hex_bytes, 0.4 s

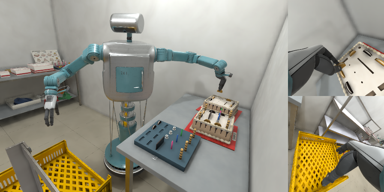R -508 471 726, 0 100 0, 19 0 -98, 96, tips 15 -12 123, 21 106 124, 4 106 125. L 638 354 1081, -1 100 -1, -71 -1 -70, 0, tips 15 -38 124, 16 -57 125, 6 -45 63. Base. Camera 506, 2 38 92, 100 -5 0

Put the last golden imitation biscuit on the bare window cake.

80080080080080080000080080080080080080080080080085357CA1F805800747FFF800800800800800800800800800800800800
